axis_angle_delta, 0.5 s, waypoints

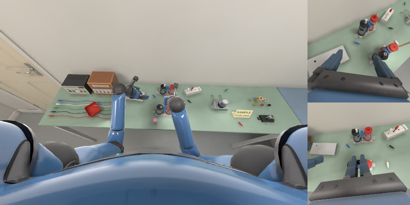R 487 -95 230, 65 3 -76, 5 -100 0, 13. L 548 92 198, 45 -46 -76, -71 -71 0, 94. Base. Camera 97 1 832, 51 1 -86, 2 -100 0

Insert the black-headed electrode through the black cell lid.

right position: -4.5 5.8 -2.7; rotation: 0.09 0.07 0.99 6.1; gripper: 0.0
left position: 0.0 0.0 0.0
base: 0.0 0.0 0.0
